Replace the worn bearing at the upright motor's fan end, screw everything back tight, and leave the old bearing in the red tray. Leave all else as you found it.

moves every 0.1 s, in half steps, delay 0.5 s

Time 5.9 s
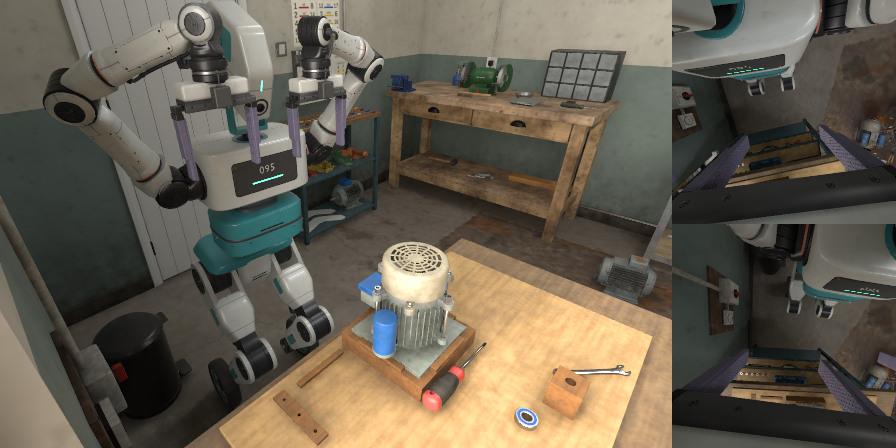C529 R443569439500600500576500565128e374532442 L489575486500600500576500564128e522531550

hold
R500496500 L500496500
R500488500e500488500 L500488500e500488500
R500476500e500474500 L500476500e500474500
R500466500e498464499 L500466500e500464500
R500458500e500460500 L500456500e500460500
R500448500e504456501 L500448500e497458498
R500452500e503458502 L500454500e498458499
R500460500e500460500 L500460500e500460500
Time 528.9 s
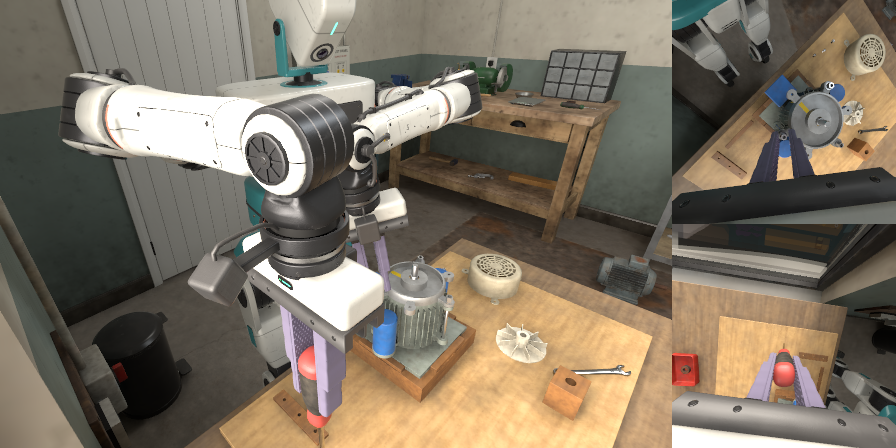C529 R495587319500600500429500571028e435524364 L518606384520598507592479534018e555534435

L500500500479394492500
L500500500480402493491
L500500500488440496500
L502500501496478499500
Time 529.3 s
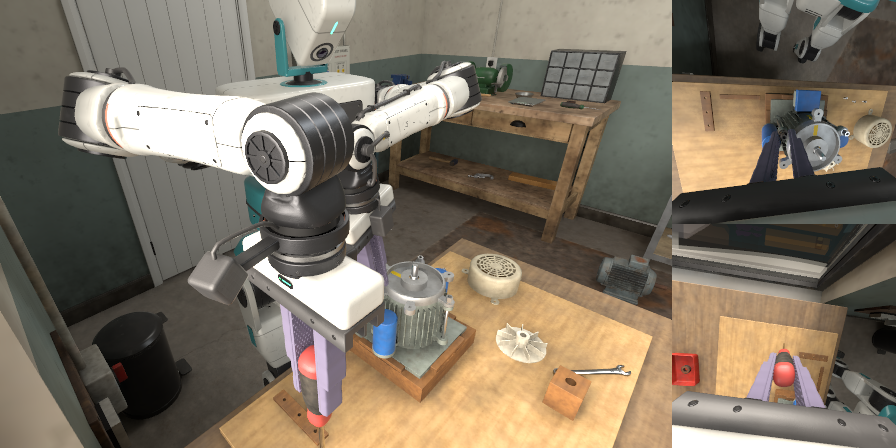C529 R495587319500600500429500570028e435524364 L517605384520598507537486592018e554531435

hold
L500500500
hold
L500500500503508500500e494494501
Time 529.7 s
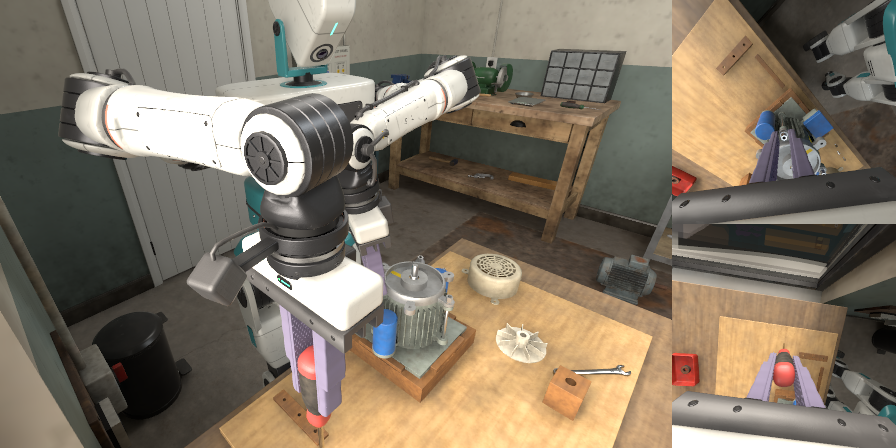C529 R495587319500600500429500571028e435524364 L517605384519598507472499596018e553529435

L500500500510546503500
L500500500517586507500
L500500500520602509500
L500500500521606508500e504510498
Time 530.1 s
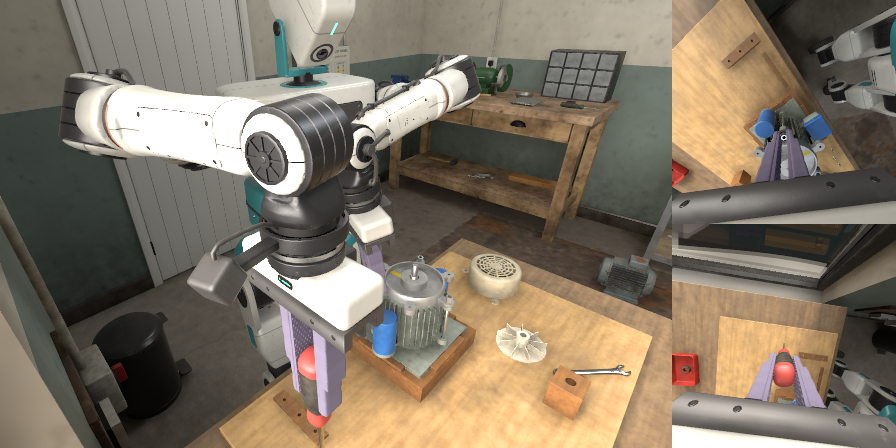C529 R495587319500600500429500571028e435524364 L518605384519598507470499595010e554529436

L500500500521606508500
L499500502521606508500
L499500502521606508500e503508500
L499500502521606508500
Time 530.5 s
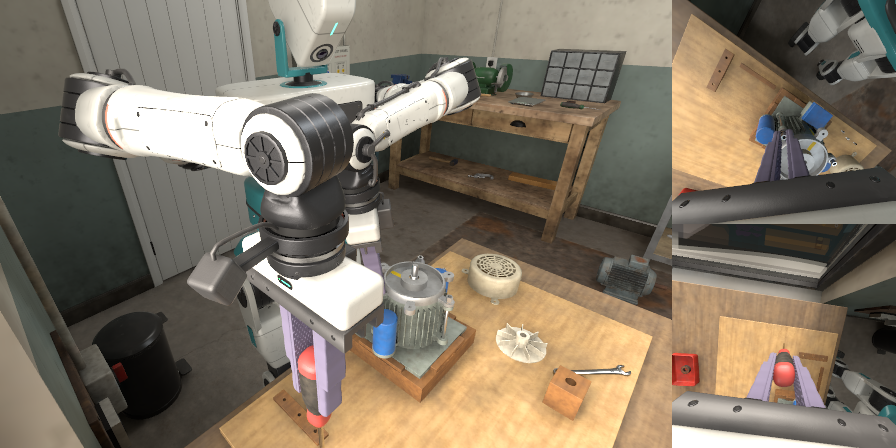C529 R495587319500600500429500570028e435524364 L518605384519598507524488596010e555531435

L499500502521606508500
L500500500521606508500
L500500500521606508500e501510498
L502500501521606508500
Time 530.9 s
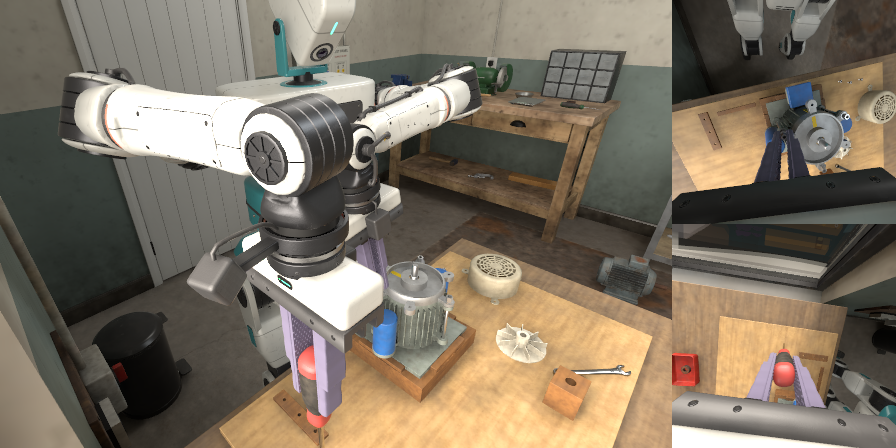C529 R495587319500600500429500571028e435524364 L518605384519598507586480546010e555533435

L502500501520606507500e501506498
L502500501520604507500
L500500500521604508500
L500502500521606508500e500502500
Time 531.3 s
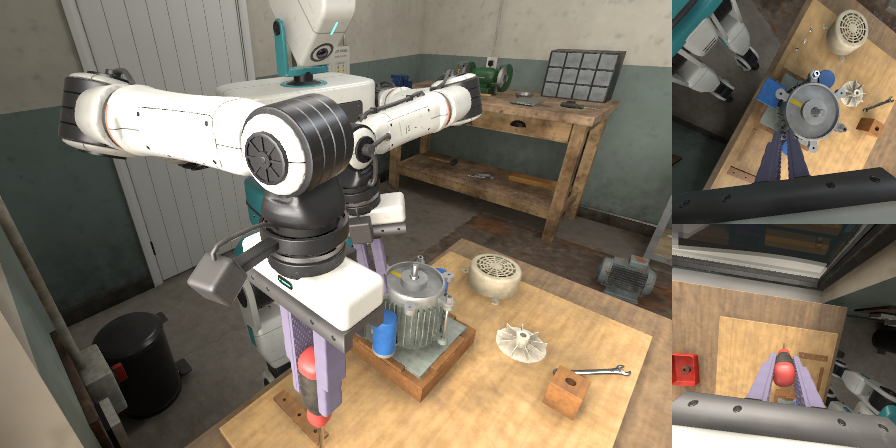C529 R495587319500600500429500571028e435524364 L517605384519598507593485466010e556536434

L500502500520606507500
L500500500520606507500
L500500500521606508500
L500500500521606508500e500508497
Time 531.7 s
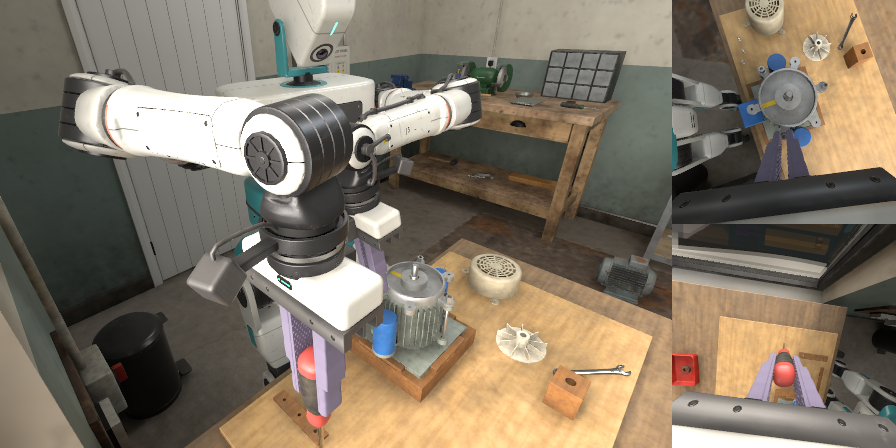C529 R495587319500600500429500571028e435524364 L517605384519598508539499408010e556538434

L500500500521606508500
L500500500521606508500e502502501
L500500500521606508500
L500500500521606508500
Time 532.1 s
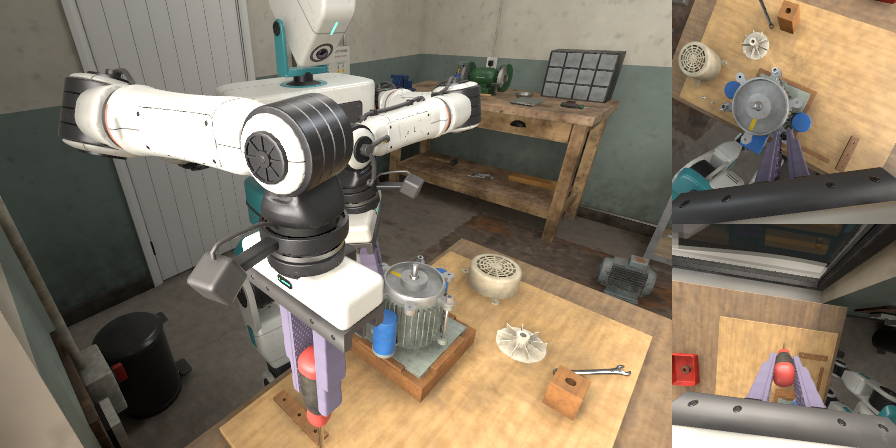C529 R495587319500600500429500570028e435524364 L517605384519598507460515409010e557540434

L500500500521606508500e502504501
L500500500519598508500
L500502500511562505500
hold
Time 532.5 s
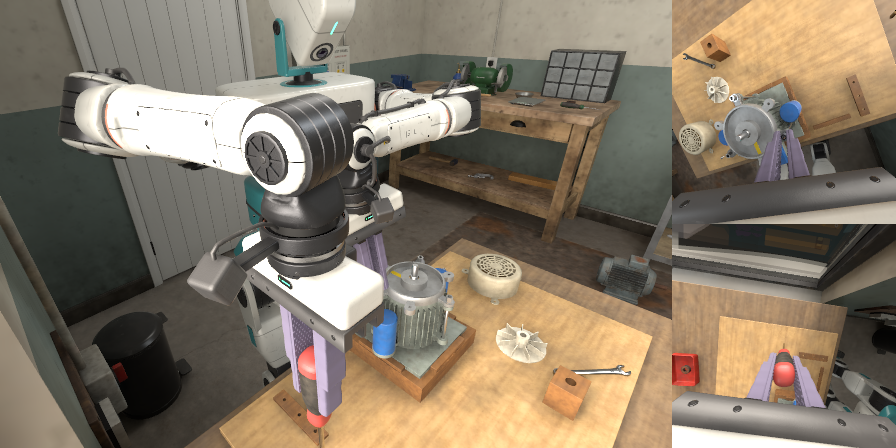C529 R495587319500600500429500571028e435524364 L517605384520598507407521470010e557541433

hold
hold
L500502500500500500508
hold
